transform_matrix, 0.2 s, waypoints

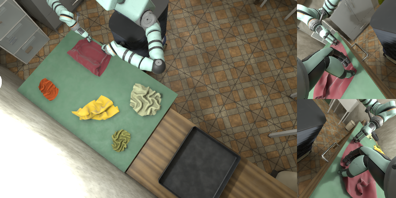R 436 -123 13, 0 0 -100, 7 100 0, 22, tips 12 19 105, 18 55 105, 4 52 105. L 435 60 13, 0 0 -100, -1 100 0, 22, tips 12 -19 105, 18 -55 105, 3 -53 105. Base. Camera 797 667 1245, -20 -15 -97, -57 82 -1
right matrix: -0.997 0.073 0.002 0.436 0.073 0.997 0.001 -0.123 -0.002 0.001 -1.000 0.013; gripper: 0.022; thumb: 0.012 0.019 0.105; index: 0.018 0.055 0.105; middle: 0.004 0.052 0.105
left matrix: -1.000 -0.006 0.005 0.435 -0.006 1.000 0.003 0.060 -0.005 0.002 -1.000 0.013; gripper: 0.022; thumb: 0.012 -0.019 0.105; index: 0.018 -0.055 0.105; middle: 0.003 -0.053 0.105
base: 0.000 0.000 0.000

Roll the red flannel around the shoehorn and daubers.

right matrix: -0.997 0.071 0.002 0.436 0.071 0.997 0.000 -0.121 -0.002 0.000 -1.000 0.010; gripper: 0.010; thumb: 0.012 0.027 0.104; index: 0.018 0.050 0.105; middle: 0.004 0.047 0.105
left matrix: -1.000 -0.006 0.004 0.436 -0.006 1.000 0.003 0.058 -0.004 0.003 -1.000 0.009; gripper: 0.004; thumb: 0.013 -0.026 0.105; index: 0.018 -0.050 0.105; middle: 0.003 -0.048 0.105
